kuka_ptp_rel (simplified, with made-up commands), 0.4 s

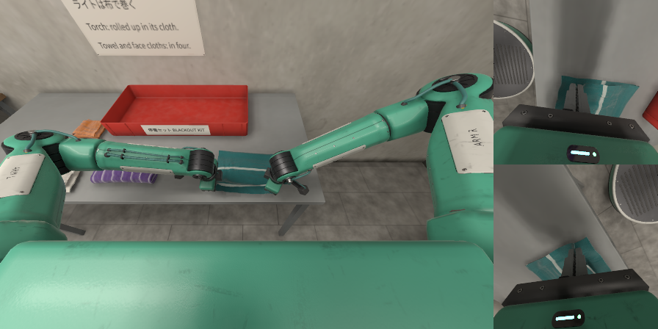R joints 93 29 -124 125 -123 65 -136, 443 -107 31, 23 0 -97, -87 46 -20, 3. L joints 74 40 -103 125 51 -79 -1, 456 134 31, 25 0 -97, 97 -4 25, 2. Torso joints 648. Base. Head 0 55. Camera 127 0 628, 57 0 -82, 0 -100 0

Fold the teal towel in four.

R: PTP_REL {A1 -0.97, A2 -0.19, A3 -0.58, A4 1.15, A5 -3.42, A6 1.12, A7 2.61}
R: GRIP(3.8)
L: PTP_REL {A1 -0.98, A2 0.06, A3 -0.84, A4 1.46, A5 -3.67, A6 -0.53, A7 2.09}
L: GRIP(3.7)
